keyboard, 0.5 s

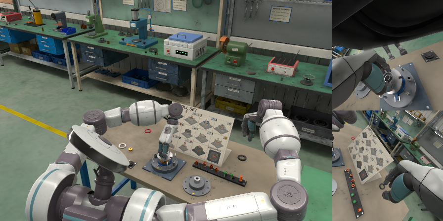R 427 830 1186, 0 100 -1, -10 1 99, 21, tips 22 37 154, 34 79 155, 9 79 155. L -7 998 1261, -1 100 0, 29 0 96, 33, tips 21 -31 153, 34 -85 155, 9 -85 154. Base. Camera 1104, 0 50 87, 100 0 0

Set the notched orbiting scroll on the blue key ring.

R> x1 L> d1 f5 x15
